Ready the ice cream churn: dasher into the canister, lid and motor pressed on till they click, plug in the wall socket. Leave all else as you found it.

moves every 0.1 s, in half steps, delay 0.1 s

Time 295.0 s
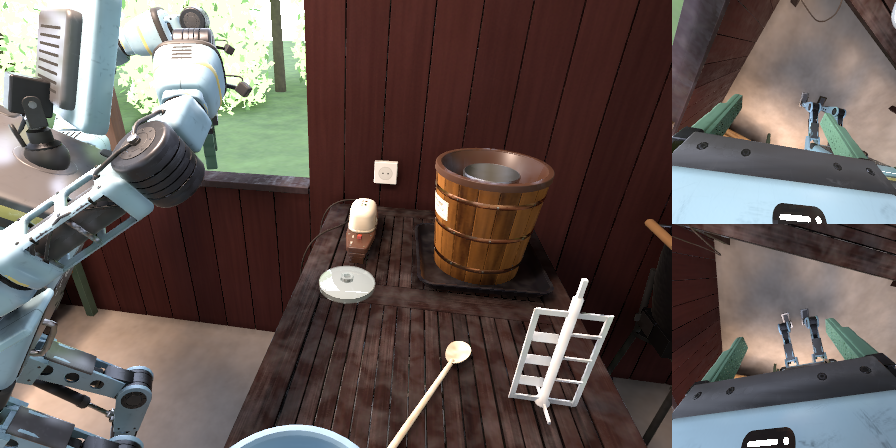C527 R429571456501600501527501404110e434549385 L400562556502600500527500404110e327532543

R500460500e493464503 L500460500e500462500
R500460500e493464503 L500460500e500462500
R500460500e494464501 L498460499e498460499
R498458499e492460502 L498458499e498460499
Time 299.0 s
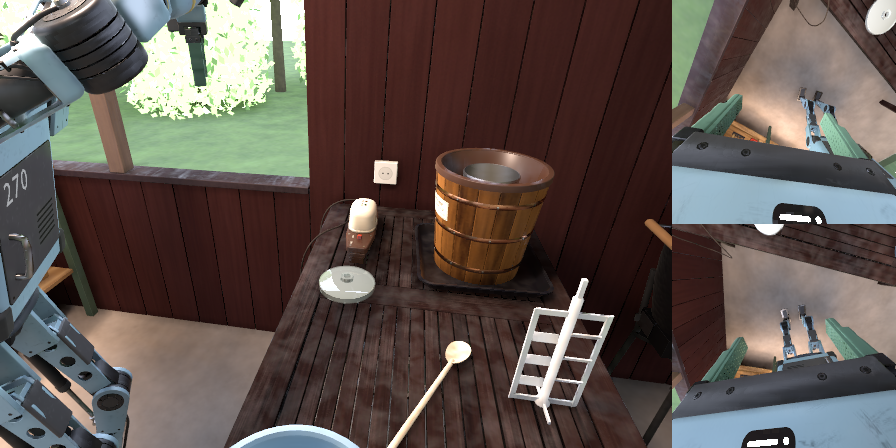C527 R430533456500600500527500404110e421511386 L400524556501600500527500404110e327491540

hold
hold
hold
hold
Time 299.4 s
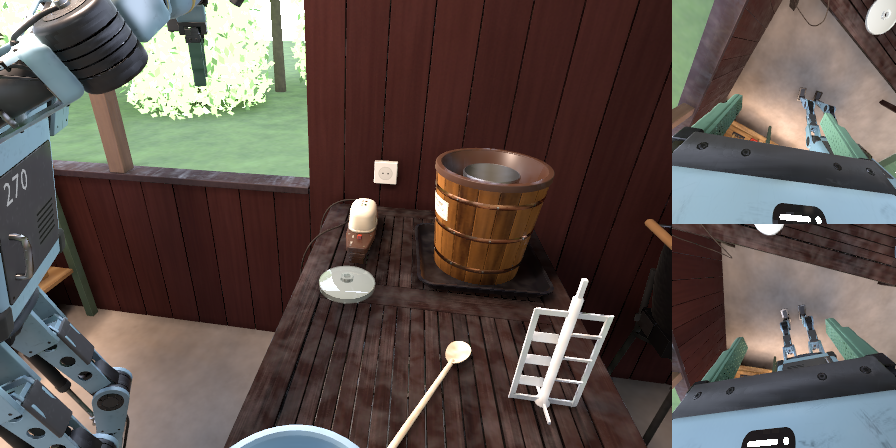C527 R430533456500600500527500404110e421511386 L400524556501600500527500404110e327491540

hold
hold
hold
hold
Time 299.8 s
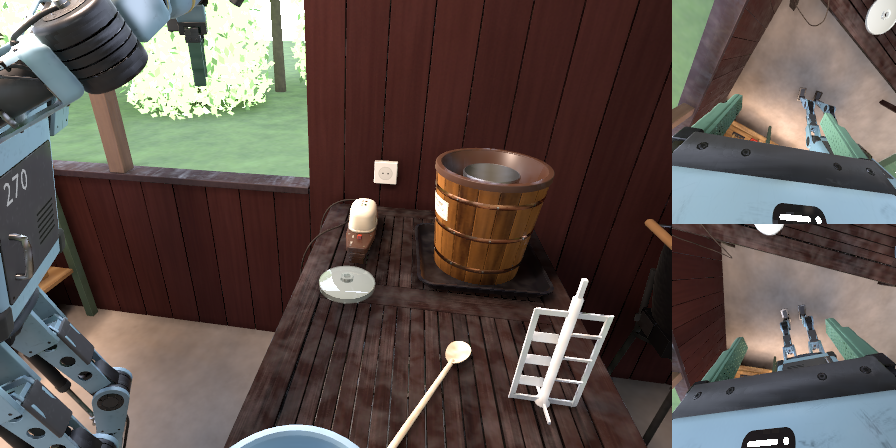C527 R430533456500600500527500404110e421511386 L400524556501600500527500404110e327491540

hold
hold
hold
hold
hold
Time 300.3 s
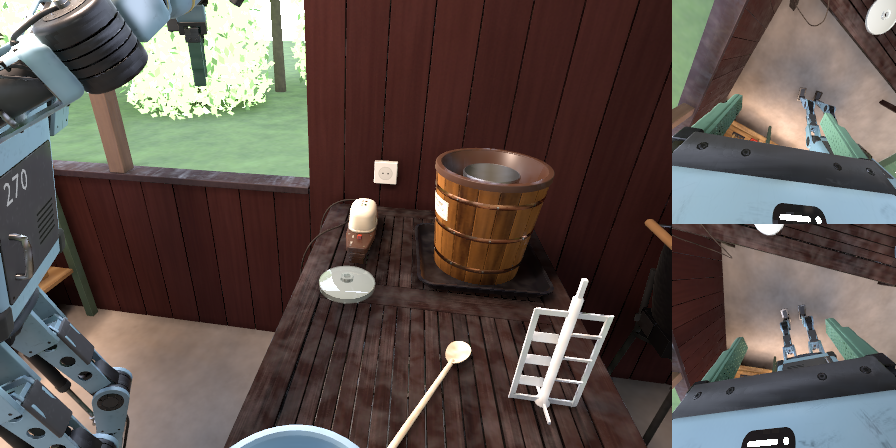C527 R430533456500600500527500404110e421511386 L400524556501600500527500404110e327491540

hold
hold
hold
hold
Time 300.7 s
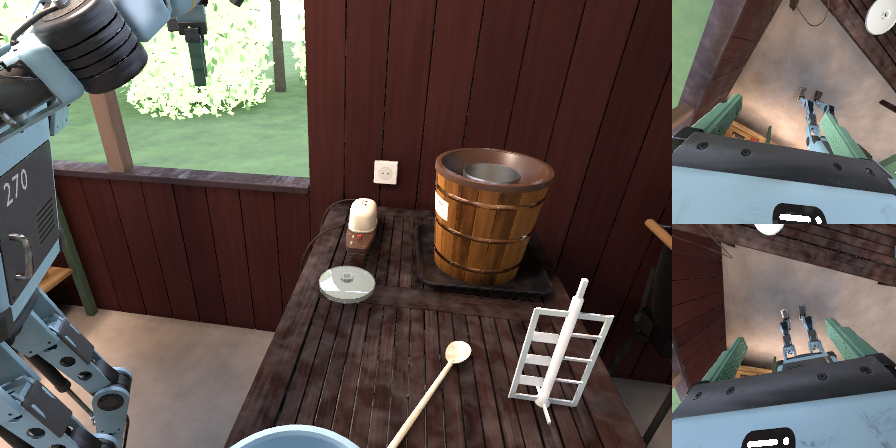C527 R430533456500600500527500404110e421511386 L400524556501600500527500404110e327491540

hold
hold
hold
hold
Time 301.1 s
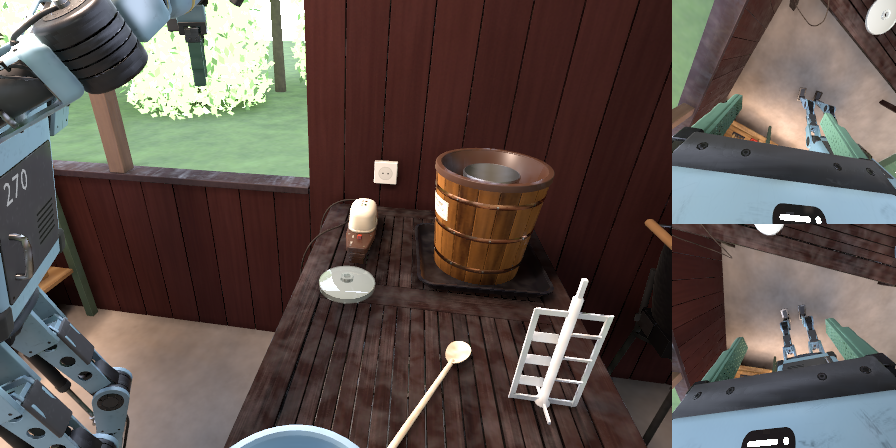C527 R430533456500600500527500404110e421511386 L400524556501600500527500404110e327491540

hold
hold
hold
hold
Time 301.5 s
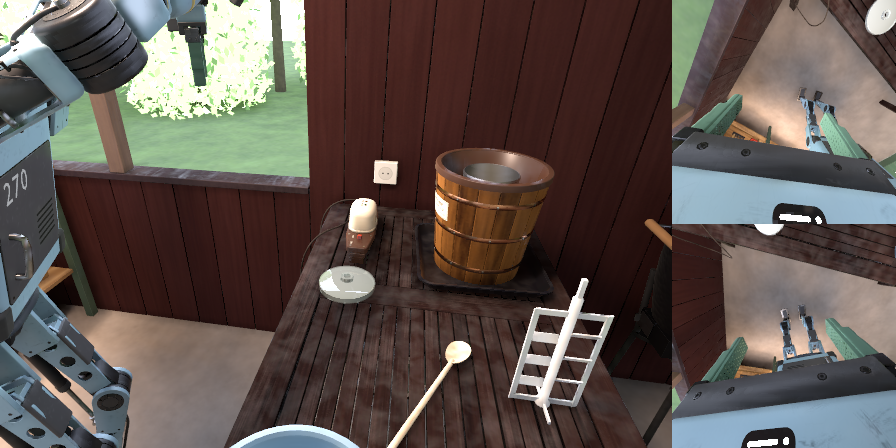C527 R430533456500600500527500404110e421511386 L400524556501600500527500404110e327491540

hold
hold
hold
hold
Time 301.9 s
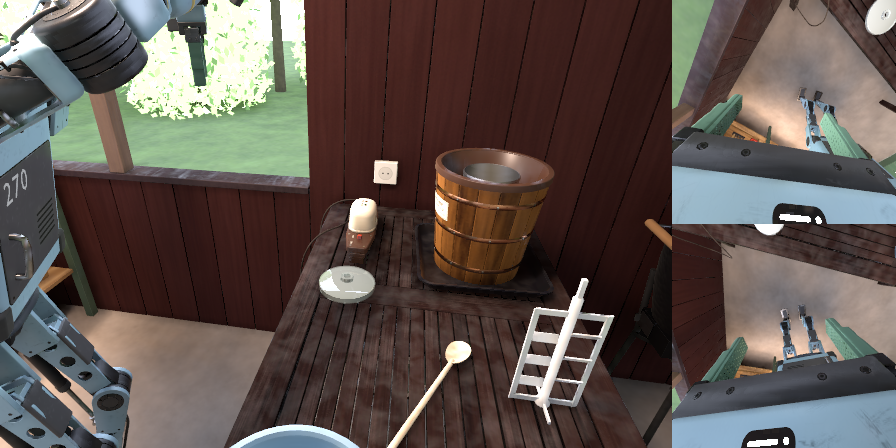C527 R430533456500600500527500404110e421511386 L400524556501600500527500404110e327490540

hold
hold
hold
hold
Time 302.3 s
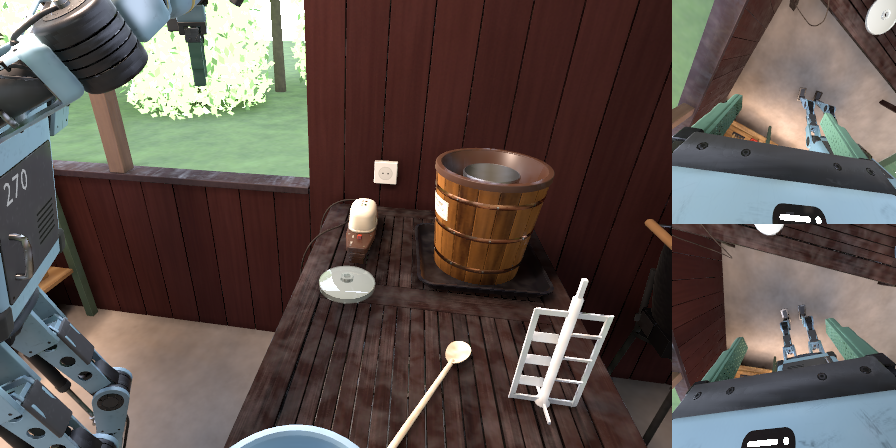C527 R430533456500600500527500404110e421511386 L400524556501600500527500404110e327490540

hold
hold
hold
hold
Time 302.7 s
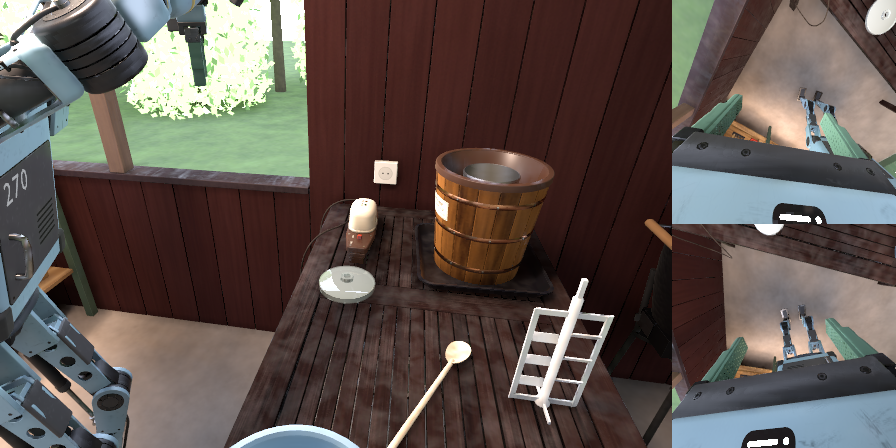C527 R430533456500600500527500404110e421511386 L400524556501600500527500404110e327490540

hold
hold
hold
hold
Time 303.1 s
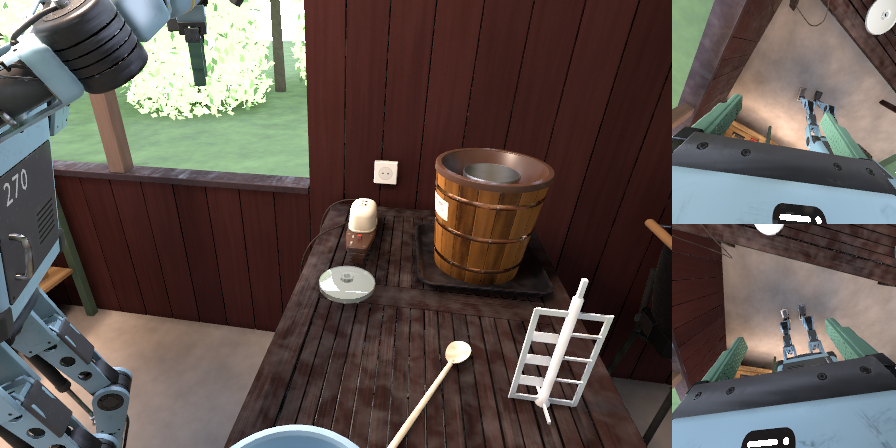C527 R430533456500600500527500404110e421511386 L400524556501600500527500404110e327490540

hold
hold
hold
hold
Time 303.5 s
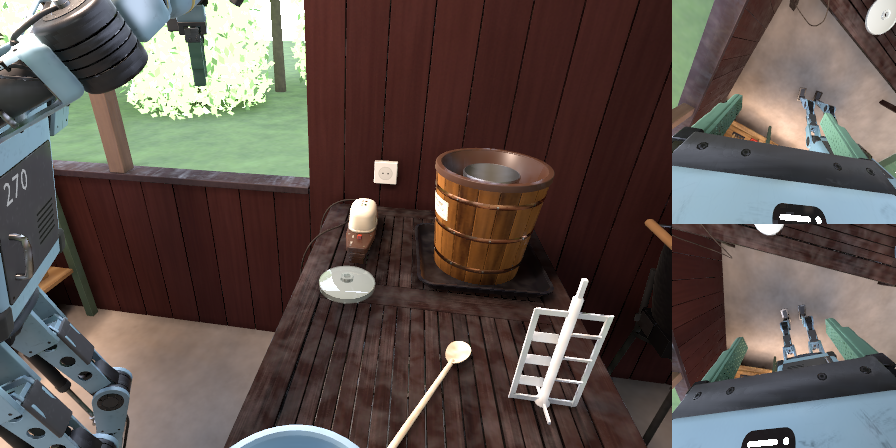C527 R430533456500600500527500404110e421511386 L400524556501600500527500404110e327490540

hold
hold
hold
hold
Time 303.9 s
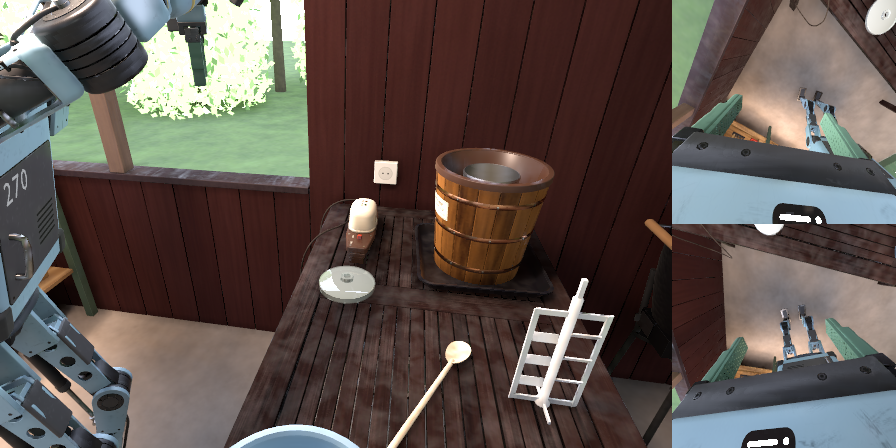C527 R430533456500600500527500404110e421511386 L400524556501600500527500404110e327490540

hold
hold
hold
hold
hold
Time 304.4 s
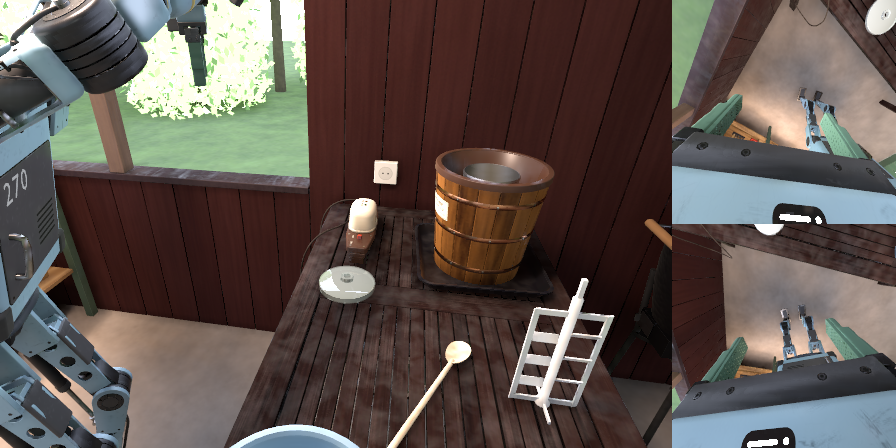C527 R430533456500600500527500404110e421511386 L400524556501600500527500404110e327490540

hold
hold
hold
hold
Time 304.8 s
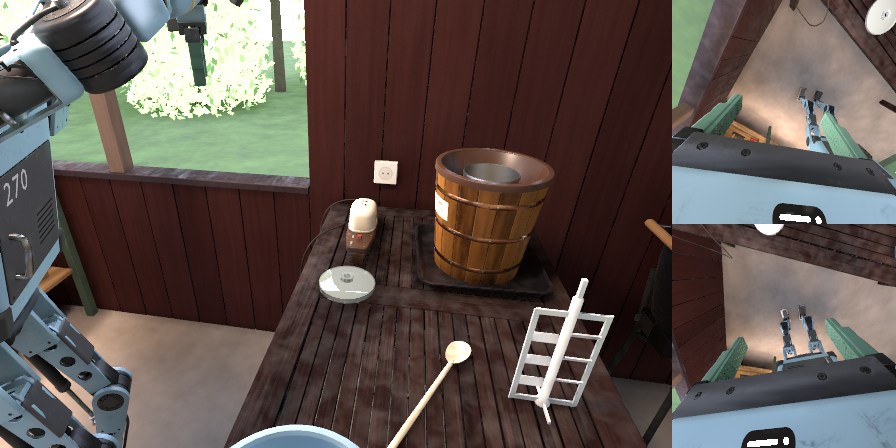C527 R430533456500600500527500404110e421511386 L400524556501600500527500404110e327490540

hold
hold
hold
hold
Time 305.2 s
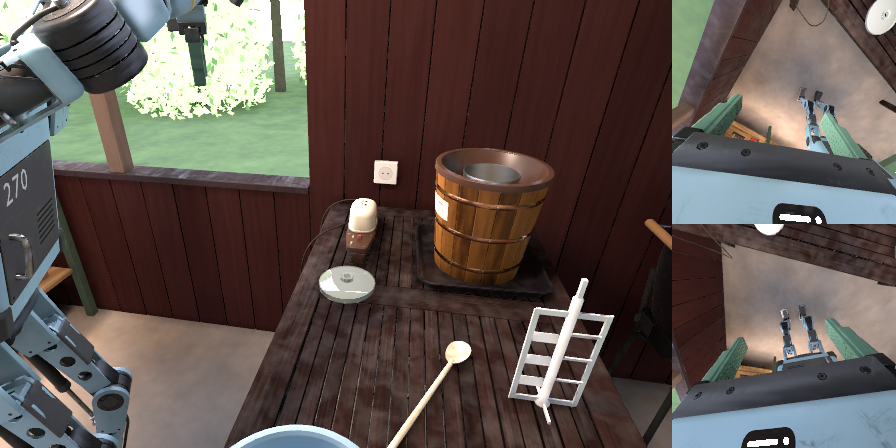C527 R430533456500600500527500404110e421511386 L400524556501600500527500404110e327490540

hold
hold
hold
hold
hold
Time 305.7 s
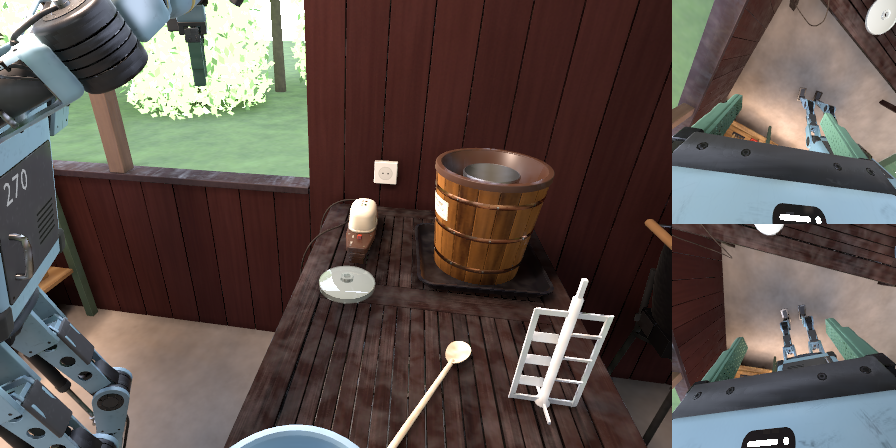C527 R430533456500600500527500404110e421511386 L400524556501600500527500404110e327490540

hold
hold
hold
hold
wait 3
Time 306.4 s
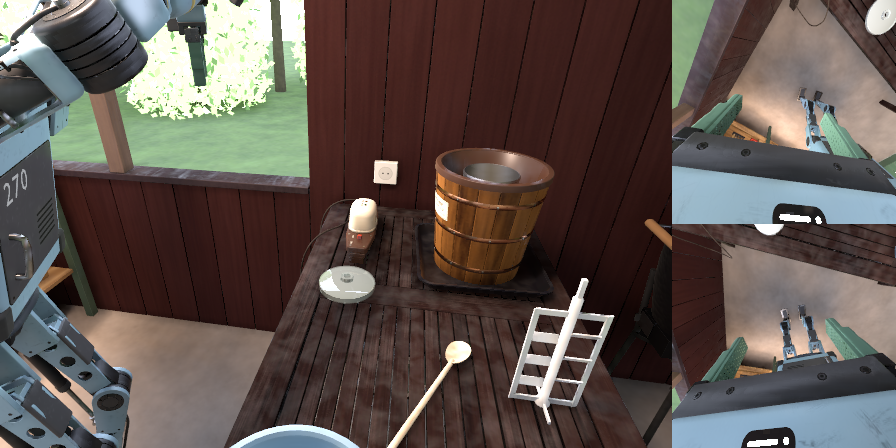C527 R430533456500600500527500404110e421511386 L400524556501600500527500404110e327490540

hold
hold
hold
hold
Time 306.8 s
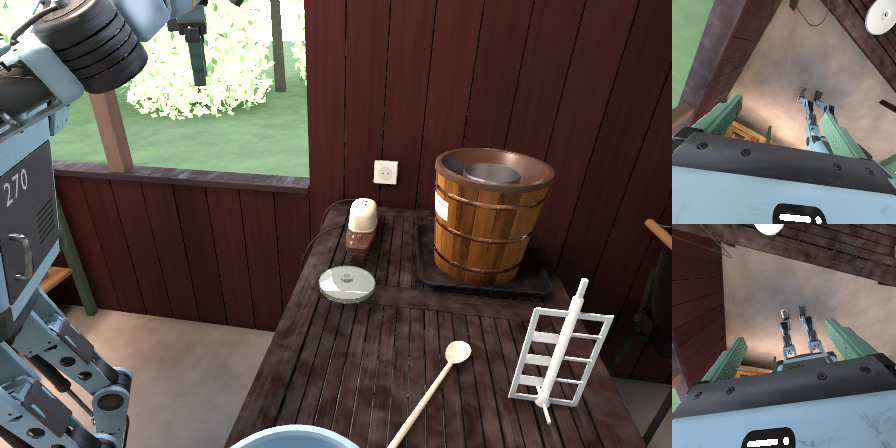C527 R430533456500600500527500404110e421511386 L400524556501600500527500404110e327490540

hold
hold
hold
hold
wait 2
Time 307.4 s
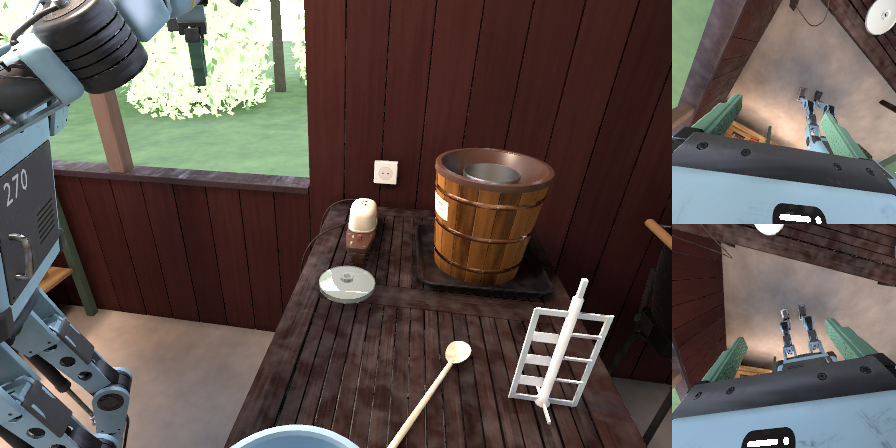C527 R430533456500600500527500404110e421511386 L400524556501600500527500404110e327490540

hold
hold
hold
hold
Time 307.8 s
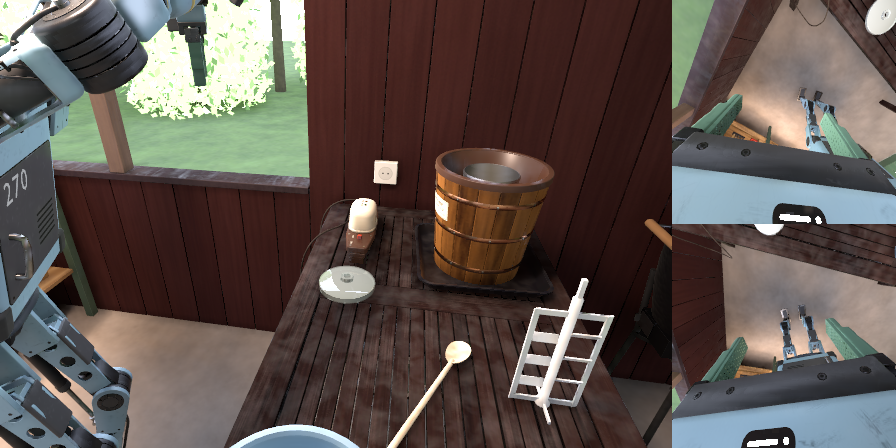C527 R430533456500600500527500404110e421511386 L400524556501600500527500404110e327490540

hold
hold
hold
hold
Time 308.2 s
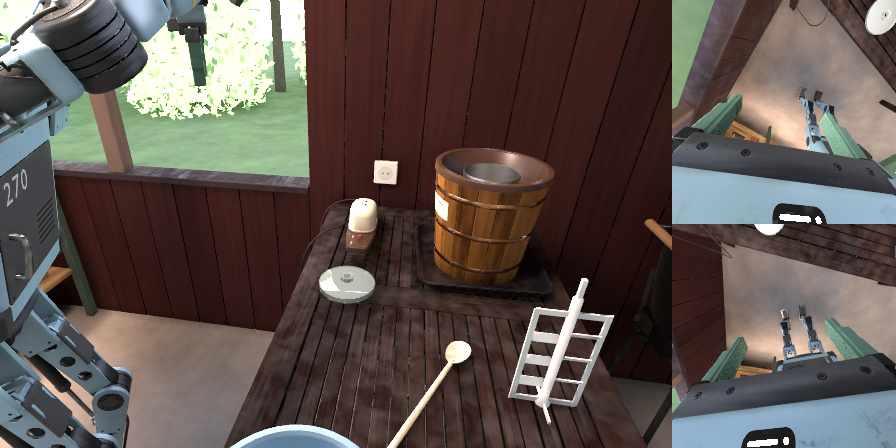C527 R430533456500600500527500404110e421511386 L400524556501600500527500404110e327490540

hold
hold
hold
hold
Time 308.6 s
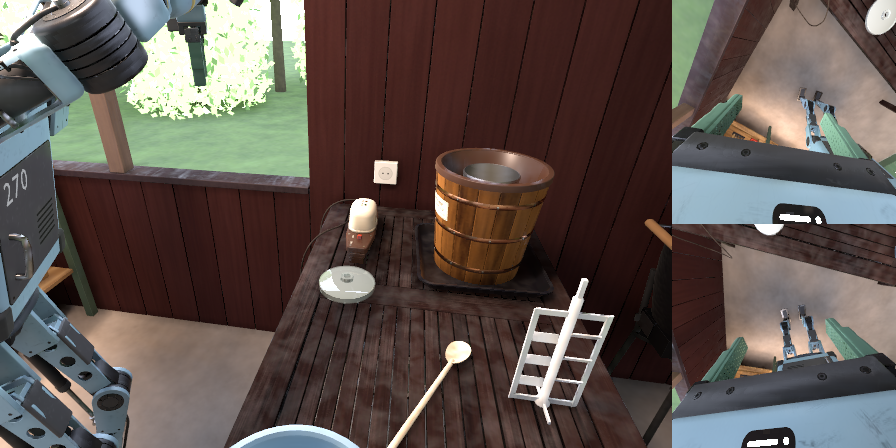C527 R430533456500600500527500404110e421511386 L400524556501600500527500404110e327490540

hold
hold
hold
hold
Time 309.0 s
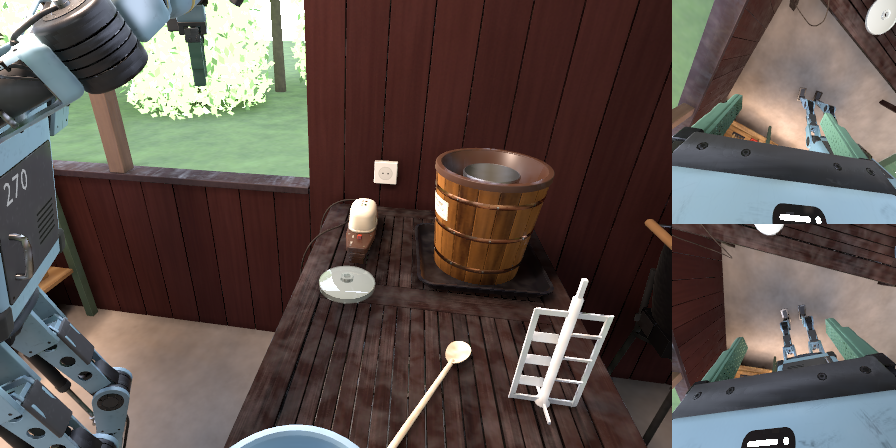C527 R430533456500600500527500404110e421511386 L400524556501600500527500404110e327490540

hold
hold
hold
hold
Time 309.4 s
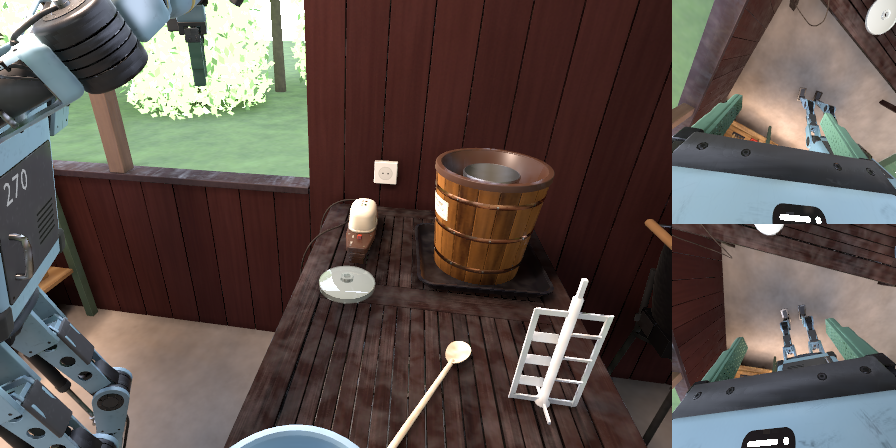C527 R430533456500600500527500404110e421511386 L400524556501600500527500404110e327490540

hold
hold
hold
hold
hold
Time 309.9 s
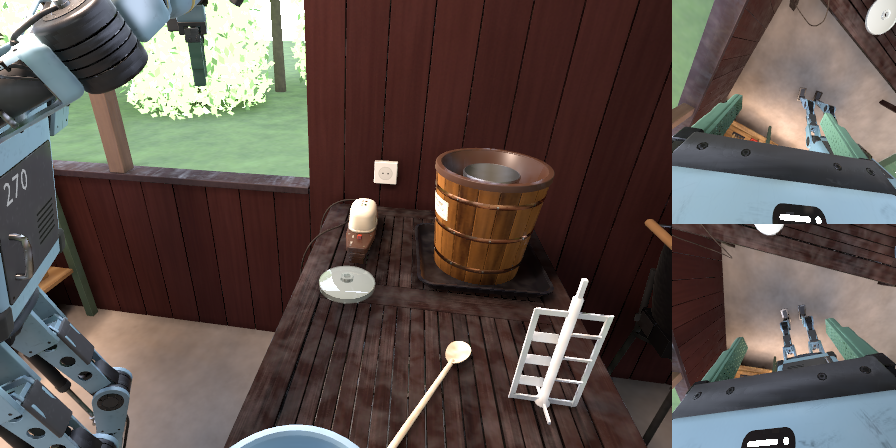C527 R430533456500600500527500404110e421511386 L400524556501600500527500404110e327490540

hold
hold
hold
hold
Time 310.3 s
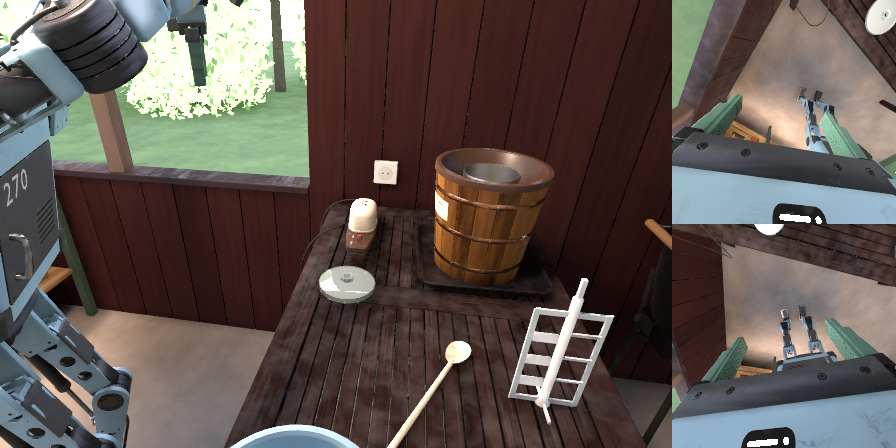C527 R430533456500600500527500404110e421511386 L400524556501600500527500404110e327490540

hold
hold
hold
hold
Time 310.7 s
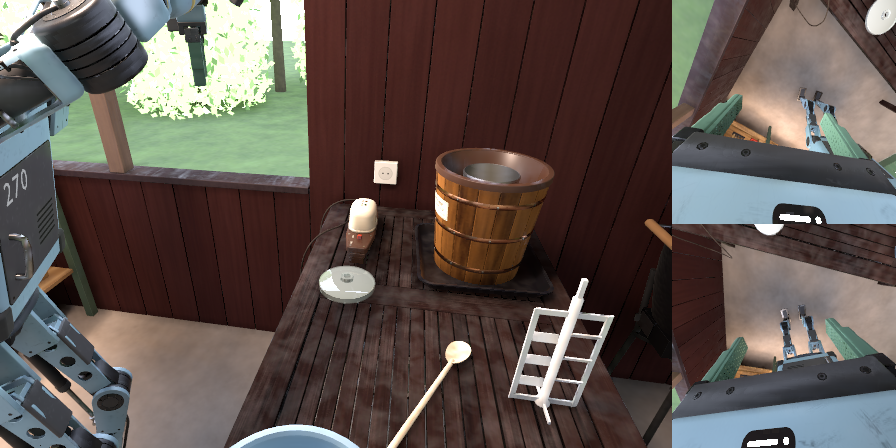C527 R430533456500600500527500404110e421511386 L400524556501600500527500404110e327490540

hold
hold
hold
hold
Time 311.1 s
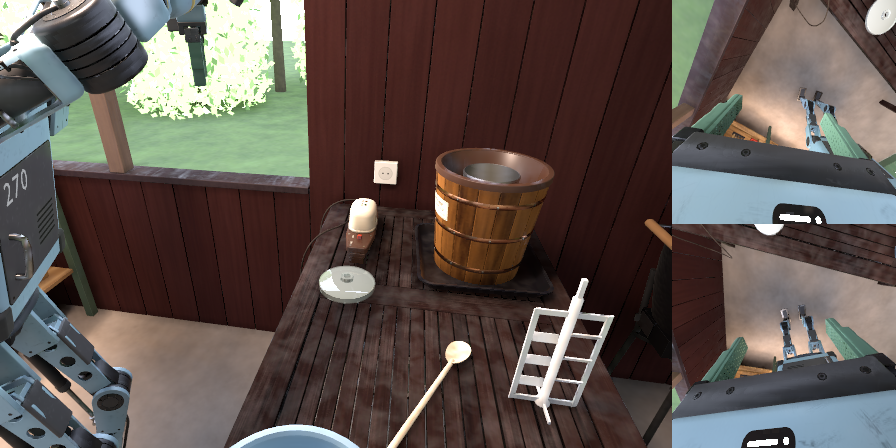C527 R430533456500600500527500404110e421511386 L400524556501600500527500404110e327490540

hold
hold
hold
hold
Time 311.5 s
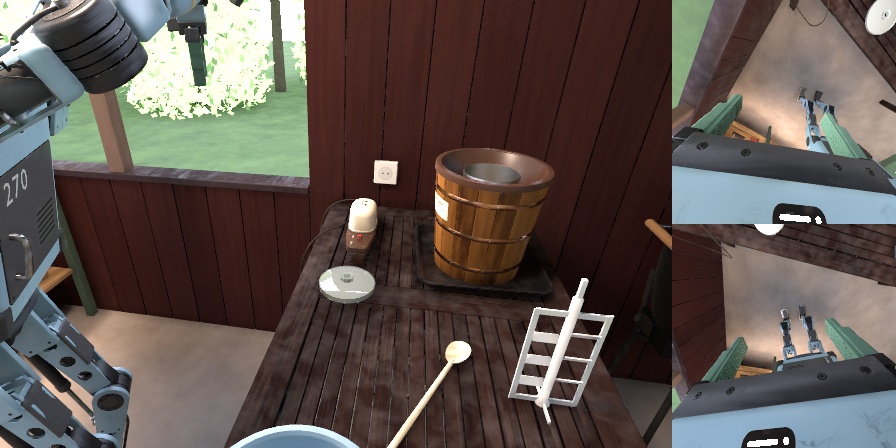C527 R430533456500600500527500404110e421511386 L400524556501600500527500404110e327490540

hold
hold
hold
hold
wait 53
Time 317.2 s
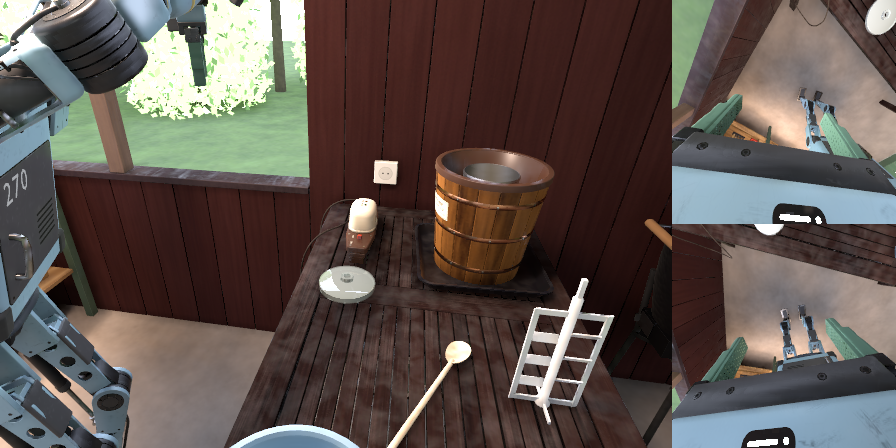C527 R430533456500600500527500404110e421511386 L400524556501600500527500404110e327490540

hold
hold
hold
hold
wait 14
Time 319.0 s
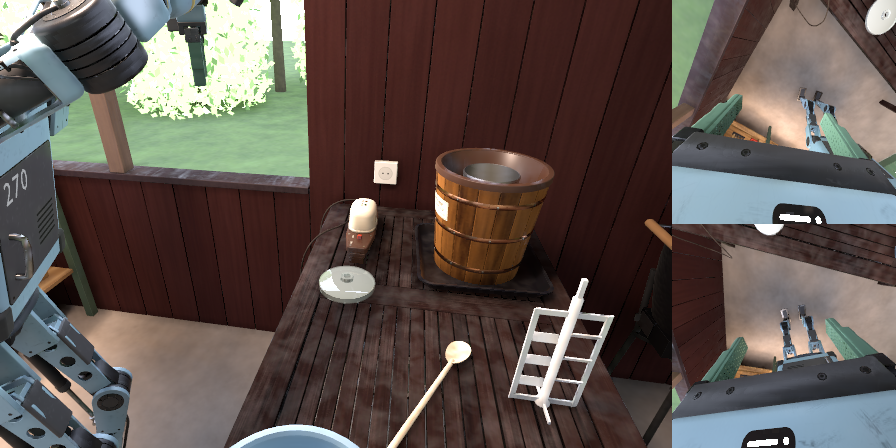C527 R430533456500600500527500404110e421511386 L400524556501600500527500404110e327490540

hold
hold
hold
hold
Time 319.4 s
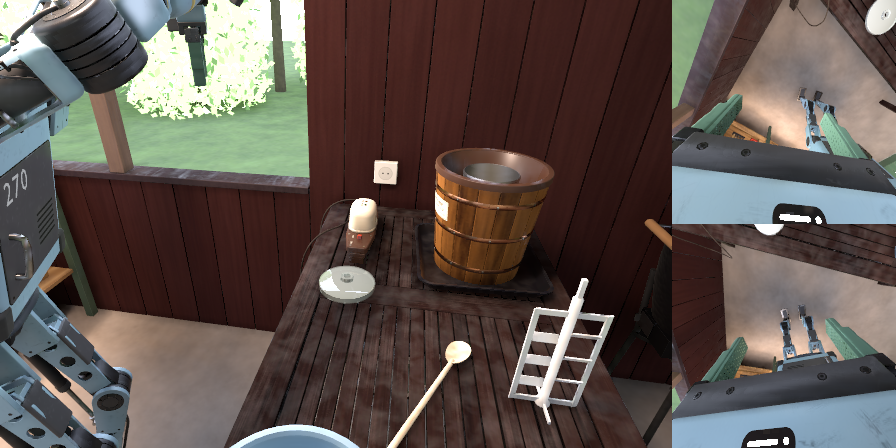C527 R430533456500600500527500404110e421511386 L400524556501600500527500404110e327490540

hold
hold
hold
hold
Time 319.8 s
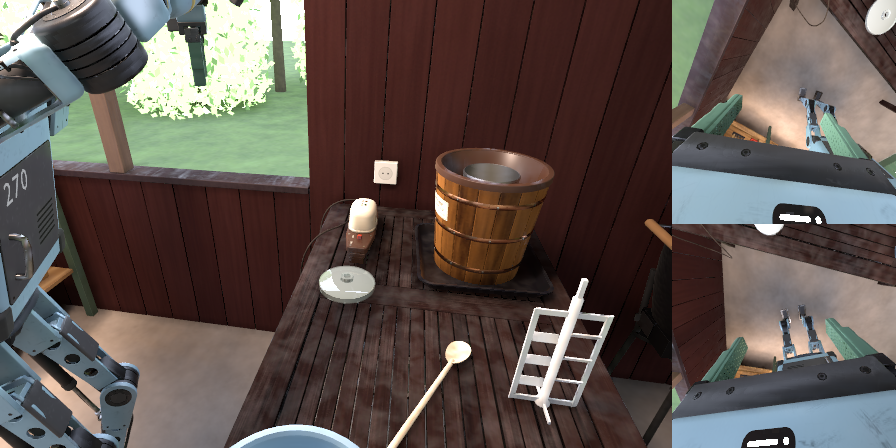C527 R430533456500600500527500404110e421511386 L400524556501600500527500404110e327490540

hold
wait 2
B503499496
B509496488
B518493476
